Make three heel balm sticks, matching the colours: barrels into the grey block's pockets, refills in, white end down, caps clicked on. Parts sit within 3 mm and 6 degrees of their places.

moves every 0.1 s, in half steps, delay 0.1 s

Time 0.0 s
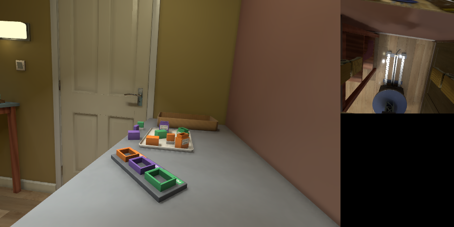C508 R549518227500600500490500401176e459358235

hold
B500500503
B501500511
B502500522
B504500533
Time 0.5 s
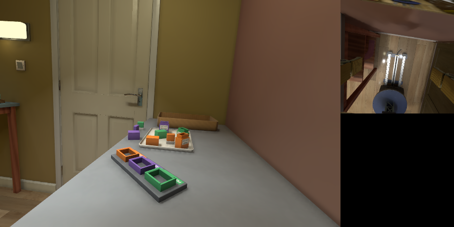C508 R550518233500600500493500400176e460358239

B505500543
B506499552
B507499561
B507499568
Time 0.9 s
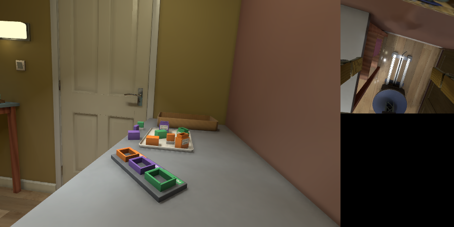C508 R552518264500600500508500400176e462358256

B508499573
B509498577
B509497580
B509497581
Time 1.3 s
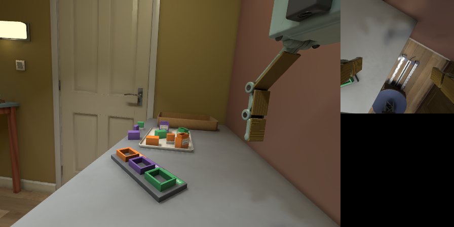C508 R546519310500600499530499405176e460358282

B508497580
B508496578
B507496573
B506496568
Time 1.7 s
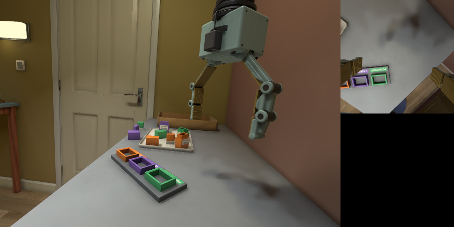C508 R529519353500600499551499414176e452358307

B506496562
B505496554
B504496545
B503497536
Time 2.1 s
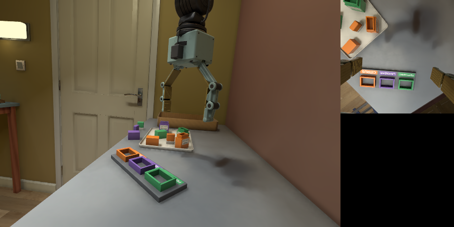C508 R512518381501600499565499424176e444358322

B502498525
B501499514
hold
hold
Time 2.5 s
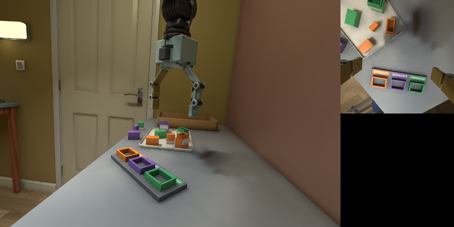C508 R505519389501600499569499427176e440358326

hold
hold
hold
R508502516500500500460
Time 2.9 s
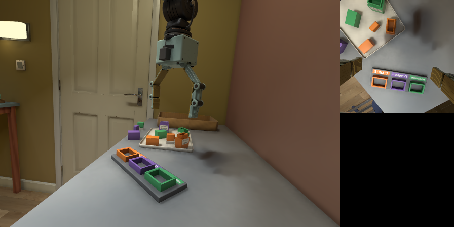C508 R506518388500600500569500427176e441358326

R517504534500500500460
R529508557500498500460
R536510569500498500460
R540514579500498500460
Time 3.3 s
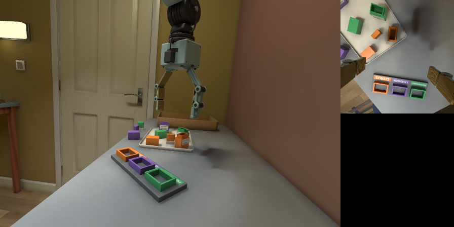C508 R511520399500600499569500428149e444365332

R542518583502498498460
R536528573502498498460
R529536555502500498460
R517538532504500498460
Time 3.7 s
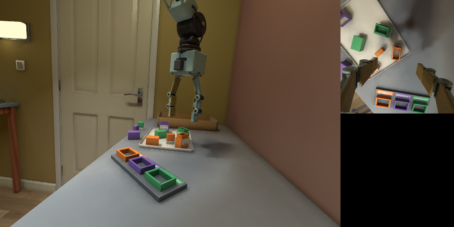C508 R519525414499600498570500428095e451378343

R506530512504500496460
R500514502504500496467
hold
R500500500
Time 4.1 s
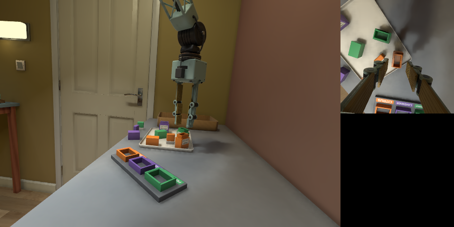C508 R520529415500600499570500428048e452381344

hold
R500504500
R502512500
R502524500
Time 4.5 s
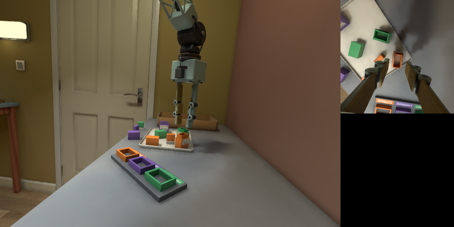C508 R520530415500600500570500428048e452381344

R502538500
R500544500500498500500
R500546500
R500544500
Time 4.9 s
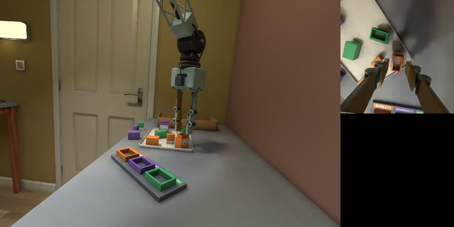C508 R520539415500600500570500429048e454385346

R500534500
R500524500500500500477
R500510500
R500506500
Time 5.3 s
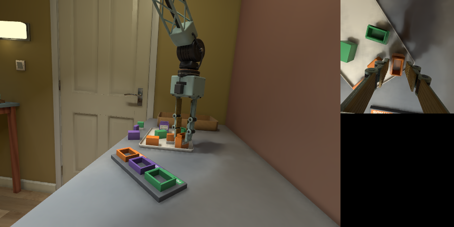C508 R520544415500600499570500429047e455388348

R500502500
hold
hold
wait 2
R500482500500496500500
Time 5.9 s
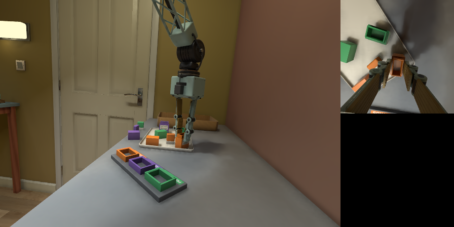C508 R520545415500600500570500429034e456388348

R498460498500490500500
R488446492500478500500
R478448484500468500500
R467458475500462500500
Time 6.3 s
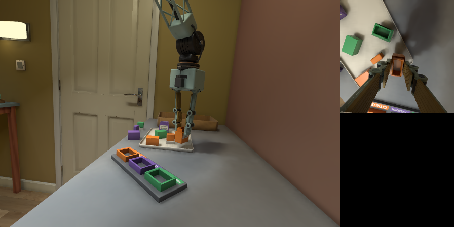C508 R518536414500600500580500441035e452381344

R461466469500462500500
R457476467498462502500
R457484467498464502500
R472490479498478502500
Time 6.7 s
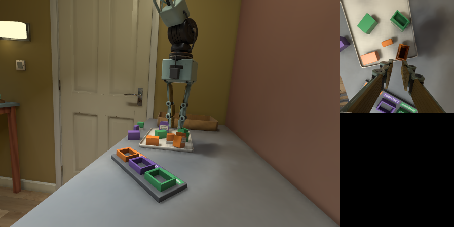C508 R509530407501600501594499466025e445371339

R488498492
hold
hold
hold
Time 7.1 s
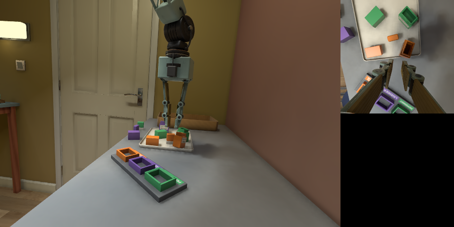C508 R508529406500600500595500469025e445370339

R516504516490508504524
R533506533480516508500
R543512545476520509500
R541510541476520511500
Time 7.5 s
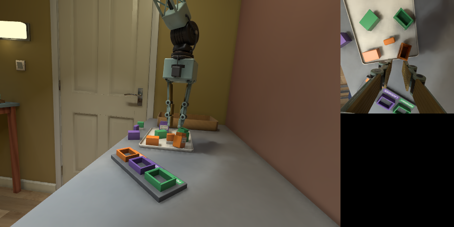C508 R513530411495599489592500460044e450382347

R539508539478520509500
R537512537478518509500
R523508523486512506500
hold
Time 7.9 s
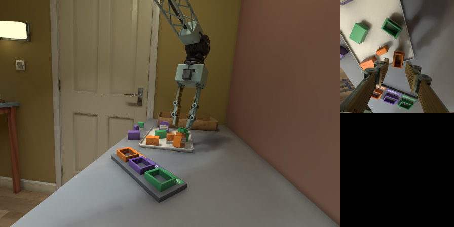C508 R520532419485596476586500449049e459405358

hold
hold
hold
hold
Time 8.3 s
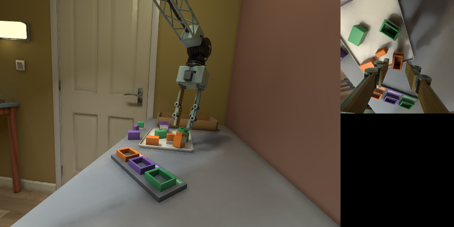C508 R520532418486596476586500449049e459405358

R502498502500500500500
hold
hold
hold
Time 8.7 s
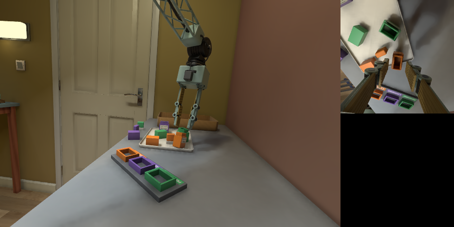C508 R520532419486596476586500449049e459405358

R496518492
R492538484502498498500
R492550484
R492546488
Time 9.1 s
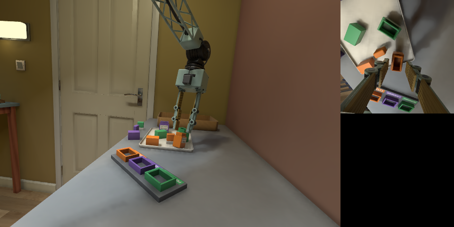C508 R519538416486596477586500449049e459405357

R496538492
R496524494502500500476
R498510496
R500506498500500500500
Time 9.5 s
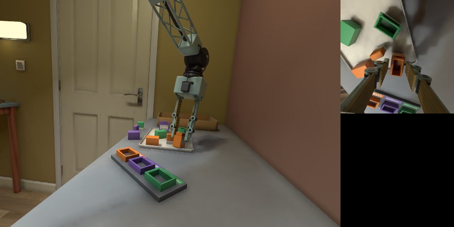C508 R518544415486596477586500449040e460406357

R500502500
hold
hold
hold
hold
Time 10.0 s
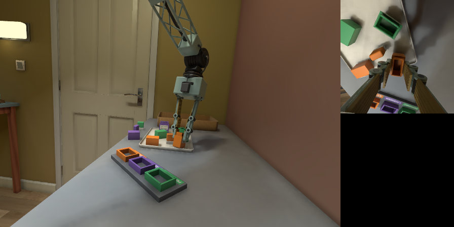C508 R518544415486596477586500449034e460406357

R500480500
R500456500500498500500
R496434498502490498500
R490430494504482498500
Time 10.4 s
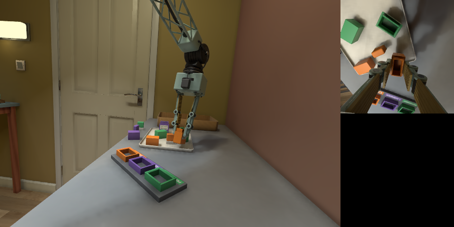C508 R518536415488597478588500452034e458400356

R476440479504472498500
R465454469504466498500
R453470461506462498500
R447480459506462498500
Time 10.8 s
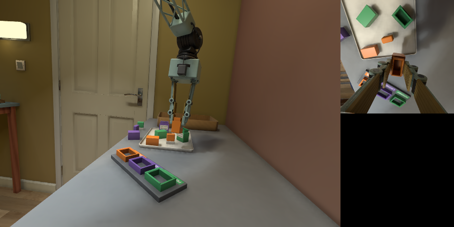C508 R511526409495598480597500474034e448383349

R447490457506464500500
R447494457506464502500
R447498455506464502500
R445500455506464502500
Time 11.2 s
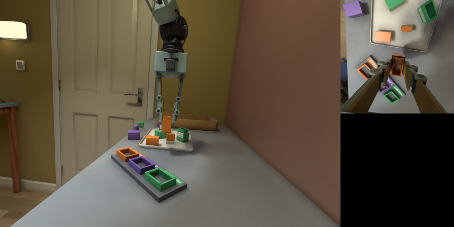C508 R501525401501599485600499499034e441371343

R447502457506462504500
R447502457506462504500
R447502457506464504500
R445502457506464504500
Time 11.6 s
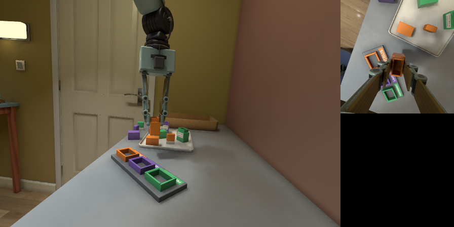C508 R489526391504600491596499527034e433360335

R445506457506464506500
R447508455506464508500
R451518459506462508500
R455526463506464508500
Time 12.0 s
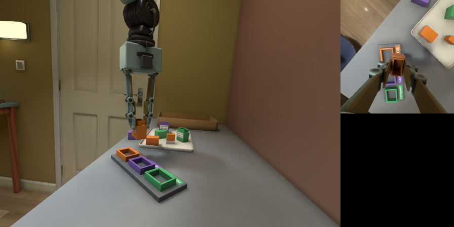C508 R476528381503600498583499555034e427351327

R471534475504474506500
R486532488502486504500
R496522498500494504500
R500508500498498502500
